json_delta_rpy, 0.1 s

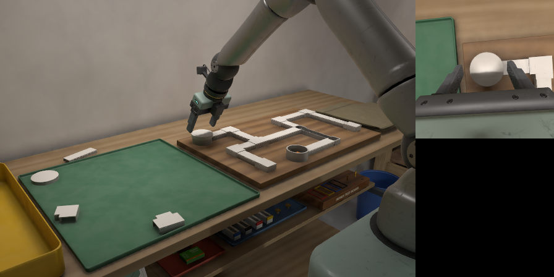R 717 -46 80, 46 0 -89, 0 -100 0, 78. Camera -166 642 477, 72 -58 -37, -63 -78 1

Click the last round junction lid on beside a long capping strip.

{"arm": {"position": {"x": 4.1, "y": 21.6, "z": 3.1}, "rotation": {"roll": 0.1, "pitch": -0.4, "yaw": 1.6}}}
